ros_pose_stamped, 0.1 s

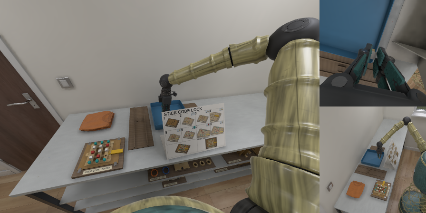R 704 -225 1009, 1 -1 -100, -100 7 -1, 14. Base. Camera 134 -24 1500, 77 -21 -60, -27 -96 0
pose: {position: {x: 0.7039, y: -0.2249, z: 1.0094}, orientation: {x: -0.681, y: 0.732, z: -0.004, w: 0.000}}
gripper: {position: 0.0143}
base: {forward: 0.0000, left: 0.0000, turn_left: 0.000}

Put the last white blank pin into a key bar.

pose: {position: {x: 0.6845, y: -0.1712, z: 1.0088}, orientation: {x: -0.681, y: 0.732, z: -0.001, w: 0.001}}
gripper: {position: 0.0005}
